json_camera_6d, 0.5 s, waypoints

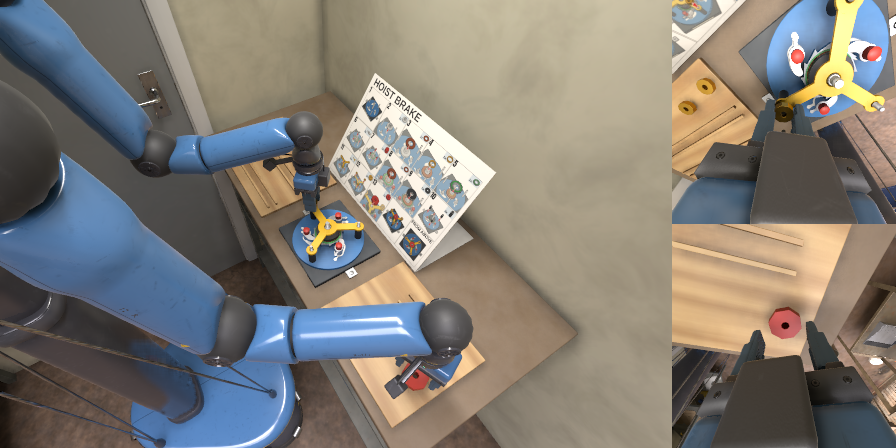R 156 277 695, 1 59 80, 80 47 -36, 60. L -60 -57 922, 2 60 80, -21 79 -58, 27. Base. Camera 790, -1 -60 -80
{"right": {"position": [0.156, 0.277, 0.695], "rotation": [0.595, -0.650, 0.472, 0.804, 0.474, -0.360], "gripper": 0.060}, "left": {"position": [-0.060, -0.057, 0.922], "rotation": [0.978, 0.156, -0.140, -0.208, 0.786, -0.582], "gripper": 0.027}, "base": [0.000, 0.000, 0.000]}

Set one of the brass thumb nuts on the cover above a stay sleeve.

{"right": {"position": [0.157, 0.277, 0.694], "rotation": [0.595, -0.650, 0.472, 0.804, 0.474, -0.360], "gripper": 0.060}, "left": {"position": [-0.060, -0.057, 0.922], "rotation": [0.978, 0.155, -0.139, -0.207, 0.788, -0.579], "gripper": 0.042}, "base": [0.000, 0.000, 0.000]}
